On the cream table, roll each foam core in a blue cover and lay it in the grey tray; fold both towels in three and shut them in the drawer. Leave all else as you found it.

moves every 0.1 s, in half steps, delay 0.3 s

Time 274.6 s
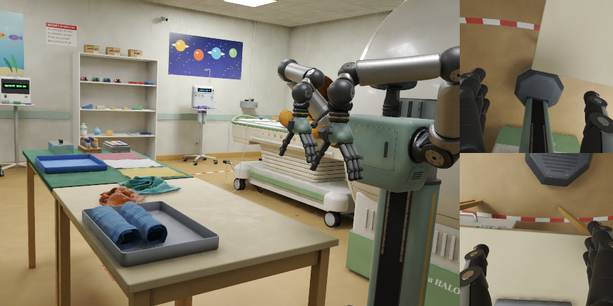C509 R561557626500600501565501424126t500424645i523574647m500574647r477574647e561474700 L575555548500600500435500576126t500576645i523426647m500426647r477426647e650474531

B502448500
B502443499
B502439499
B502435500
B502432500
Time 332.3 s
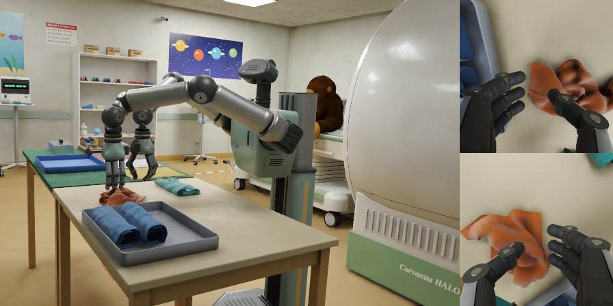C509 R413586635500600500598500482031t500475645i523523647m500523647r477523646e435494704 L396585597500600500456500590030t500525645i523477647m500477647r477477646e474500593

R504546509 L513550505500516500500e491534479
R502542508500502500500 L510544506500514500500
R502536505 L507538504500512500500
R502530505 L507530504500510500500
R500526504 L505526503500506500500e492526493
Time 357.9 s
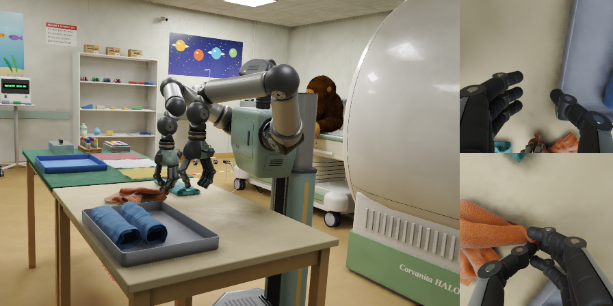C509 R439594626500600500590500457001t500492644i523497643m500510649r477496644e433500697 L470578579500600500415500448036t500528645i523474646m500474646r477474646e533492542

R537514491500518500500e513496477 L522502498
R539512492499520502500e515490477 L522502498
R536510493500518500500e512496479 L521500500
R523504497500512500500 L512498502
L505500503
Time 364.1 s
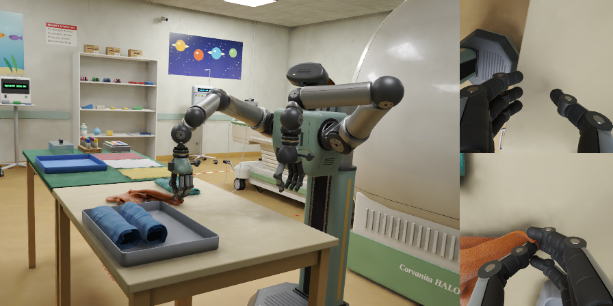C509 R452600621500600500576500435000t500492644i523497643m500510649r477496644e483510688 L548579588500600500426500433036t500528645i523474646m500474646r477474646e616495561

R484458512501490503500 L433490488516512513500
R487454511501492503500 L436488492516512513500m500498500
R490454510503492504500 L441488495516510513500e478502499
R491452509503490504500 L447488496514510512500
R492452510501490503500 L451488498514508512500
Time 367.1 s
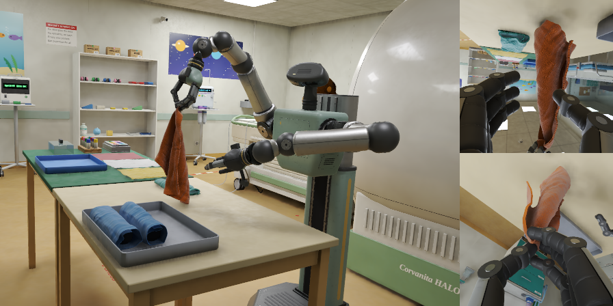C509 R449515627468593480593526473000t500492644i523498643m500510649r477496644e509468705 L485567604432535564431500427045t500532645i523470646m500469646r477470646e612529550

hold
hold
L500500504
hold
hold
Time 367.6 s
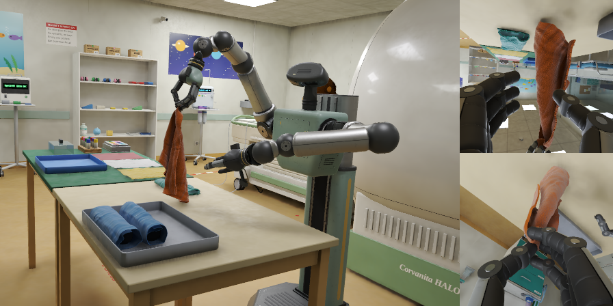C509 R449515627468593481593527474000t500492644i523498643m500510649r477496644e510468705 L485567604432534565431500428045t500532645i523470646m500469646r477470646e612529550

hold
hold
hold
hold
hold
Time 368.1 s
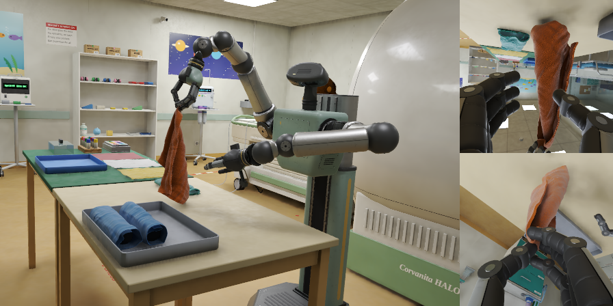C509 R449515627468593481593527474000t500492644i523498643m500510649r477496644e510468705 L485567605432534565431500428045t500532645i523470646m500469646r477470646e612529550

hold
hold
hold
hold
hold
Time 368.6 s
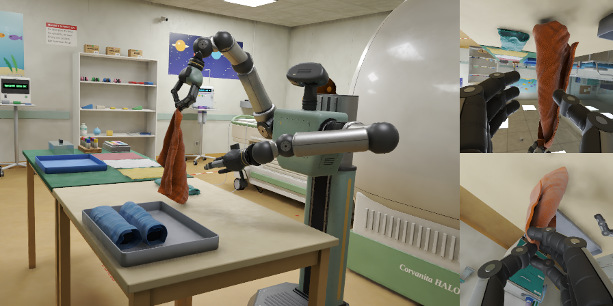C509 R449515627468593481593527474000t500492644i523498643m500510649r477496644e510468705 L485567605432534565431500428045t500532645i523470646m500469646r477470646e612529550

hold
hold
hold
hold
hold
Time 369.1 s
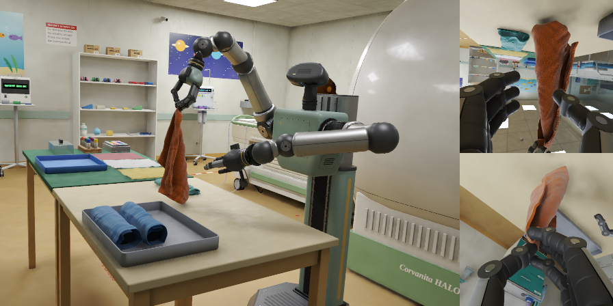C509 R449515627468593481593527474000t500492644i523498643m500510649r477496644e510468705 L485567605432534565431500428045t500532645i523470646m500469646r477470646e612529550

hold
hold
hold
hold
hold
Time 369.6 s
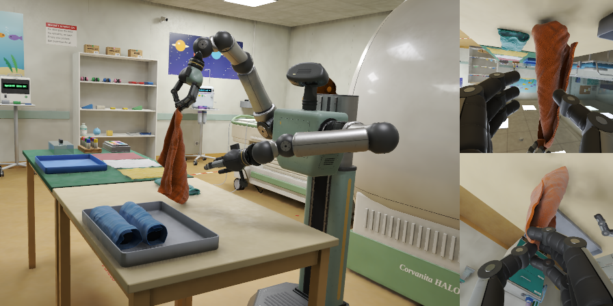C509 R449515627468593481593527474000t500492644i523498643m500510649r477496644e510468705 L485567605432534565431500428045t500532645i523470646m500469646r477470646e612529550

hold
hold
hold
hold
hold
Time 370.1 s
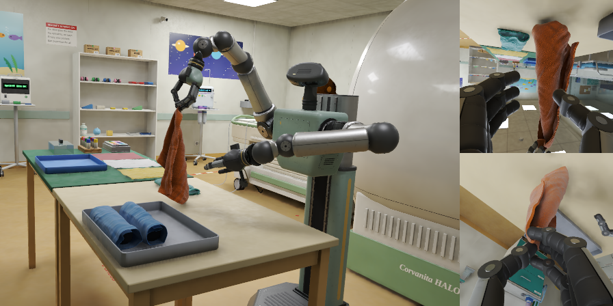C509 R449515627468593481593527474000t500492644i523498643m500510649r477496644e510468705 L485567605432534565431500428045t500532645i523470646m500469646r477470646e612529550

hold
hold
hold
hold
hold
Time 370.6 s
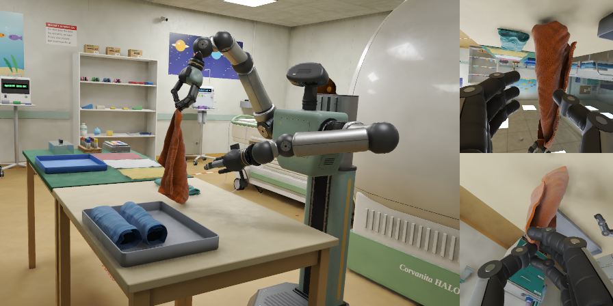C509 R449515627468593481593527474000t500492644i523498643m500510649r477496644e510468705 L485567605432534565431500428045t500532645i523470646m500469646r477470646e612529550

hold
hold
hold
hold
hold
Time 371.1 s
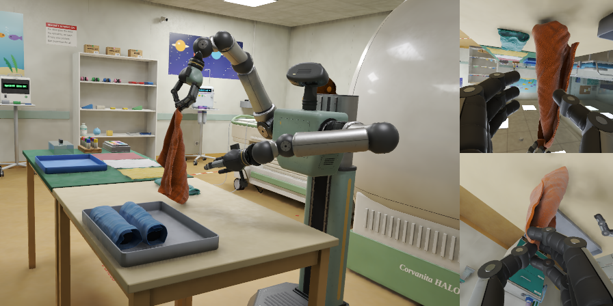C509 R449515627468593481593527474000t500492644i523498643m500510649r477496644e510468705 L485567605432534565431500428045t500532645i523470646m500469646r477470646e612529550

hold
hold
hold
hold
hold
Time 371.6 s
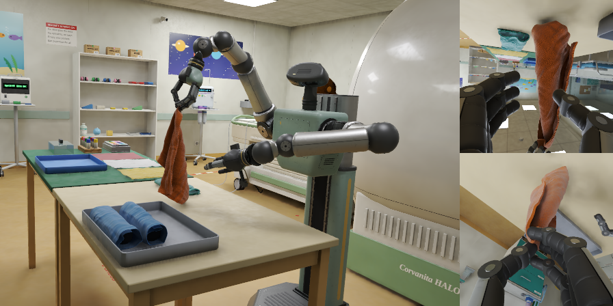C509 R449515627468593481593527474000t500492644i523498643m500510649r477496644e510468705 L485567605432534565431500428045t500532645i523470646m500469646r477470646e612529550

hold
R505498503499508497500 L506498506499496502500t500497500i500503500m500503500r500503500
R510498503497516496500 L512498507499494502500t500495500i500505500m500505500r500504500
R512498502496518495500 L514498508500494500500t500499500i500501500m500501500r500501500
R511496504496518495500e510500490 L514498508500494500500t500496500i500502500m500502500r500501500
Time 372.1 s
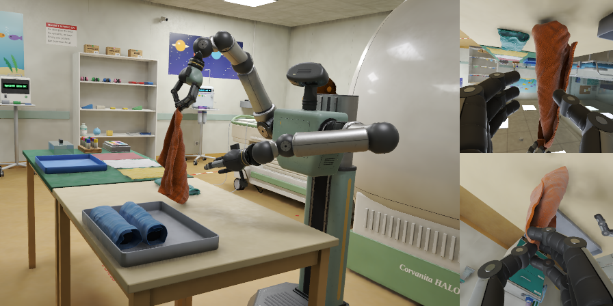C509 R449515627468593481593526473000t500492644i523498643m500510649r477496644e510468705 L485567605432534565431500427044t500532645i523470646m500469646r477470646e612529550

R510496503496520495500e516498488 L512498511500494500500t500499500
R511496504496520495500e512500486 L513498510500494500500t500498500r500501500
R512496502497518494500e508506486 L514498508500494500500t500493498i500504499m500504499r500504499
R510496503497518494500e510504487 L514498508500494500500t500499500i500501500m500501500r500502500
R510498503496518495500e511500488 L511498509499494502500t500497499i500502500m500502500
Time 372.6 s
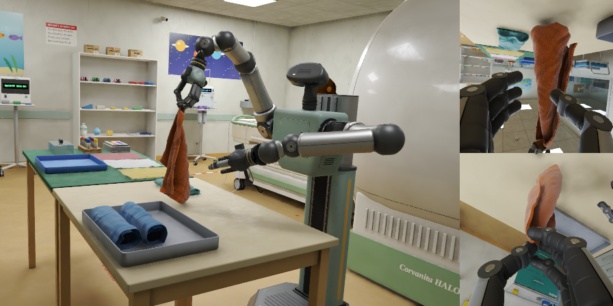C509 R452514627469594483587521456000t500492644i523498643m500510649r477496644e512467703 L488567606428534560436500423037t500528645i523473646m500473646r477473646e616530550

R511498504496520495500e509502489 L513498510499494502500t500503501i500499501m500500501
R511498504497520494500e506504485 L513498510502496501500t500502501
R511498501497518494500e508502486 L513498510502496501500i500499500
R511498501496518495500e510502490 L514498508500494500500
R510496503496518495500e509504489 L513498510500494500500
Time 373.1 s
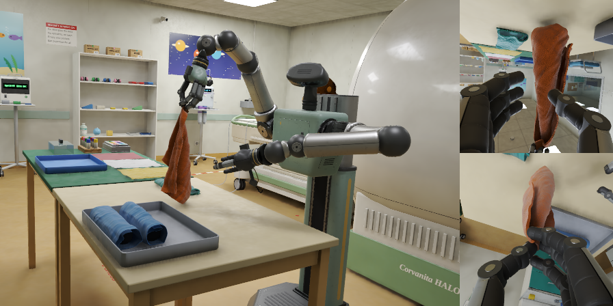C509 R455514627471595485579515441000t500492644i523498643m500510649r477496644e515467701 L492567608424533556440499420033t500525644i523475647m500475647r477475646e621531550

R511496504496518495500 L513498510500494500500
R510496503496518495500 L511498509500494500500
R510498503497518494500e509502489 L512498507499494502500
R510498503497518494500e510500490 L513498510499494502500
R512498502496520495500e509500491 L513498510500494500500
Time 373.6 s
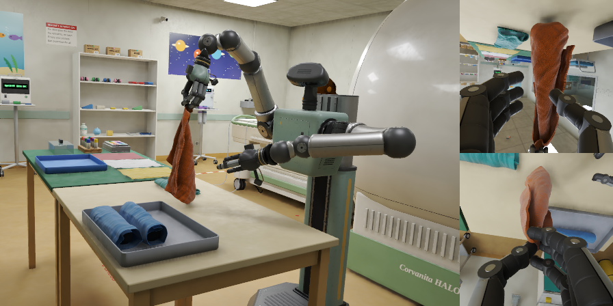C509 R457513627473595486568509427000t500492644i523498643m500510649r477496644e517467699 L495567609421533552445500417034t500527645i523474646m500475647r477475646e625532551

R512496502496520495500e509500491 L513498510500494500500
R511496504497518494500e508502490 L513498510500494500500
R509498505496518495500e504504489 L512498507500494500500
R510498503496518495500e505504491 L514498508500494500500
R512498502497520494500e507502492 L513498510502494501500
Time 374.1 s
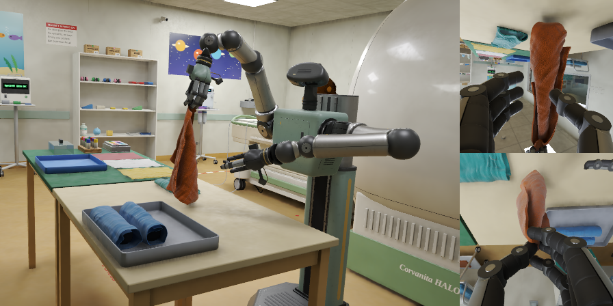C509 R460513626476596488554503416000t500492644i523498643m500510649r477496644e519467698 L498567611418532548449499414034t500527645i523474646m500475647r477475646e629533551

R511496504497520494500e505502491 L513498510501496503500
R510498503496518495500e502504492 L511498509499496502500
R510498503496518495500e504504493 L513500510500494500500
R510496503496518495500e505500496 L511498509500494500500
R507496504e504500497 L508498507
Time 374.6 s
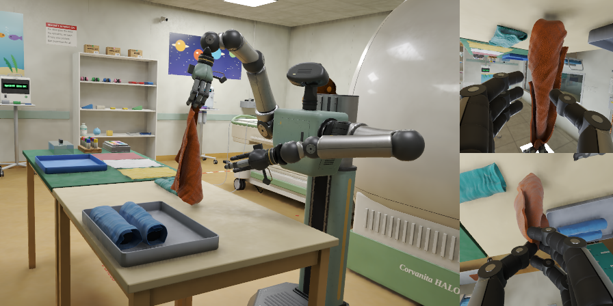C509 R463512626479597488538497408000t500492644i523498643m500510649r477496644e521466697 L501567612416531544454500411034t500527645i523474646m500475647r477475646e632534552

Re502502497
hold
hold
hold
hold
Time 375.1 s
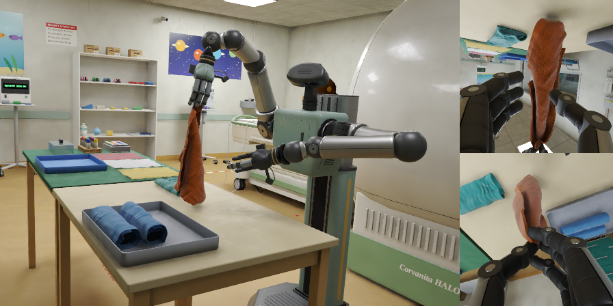C509 R464512626480597488529494404000t500492644i523498643m500510649r477496644e522466697 L503567613414531541457500410034t500527645i523474646m500475647r477475646e634535553

R502498505
R501500507
hold
hold
hold
